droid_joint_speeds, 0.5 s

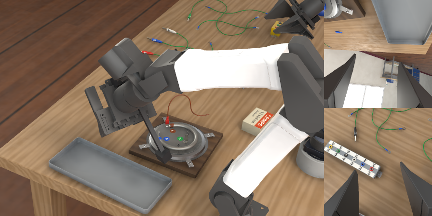R joints -50 -6 129 58 46 81, 318 -374 118, 53 46 -71, 72 -69 9, 75. L joints -9 -23 133 29 69 -20, 356 299 112, 66 -26 -71, 34 94 -3, 75. Camera -190 973 796, 44 -68 -59, -81 -58 6

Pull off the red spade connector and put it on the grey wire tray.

[0.00, 0.00, 0.00, 0.00, 0.00, 0.00, 0.00, 0.01, 0.11, -0.10, 0.14, -0.01, 0.18, 0.22]
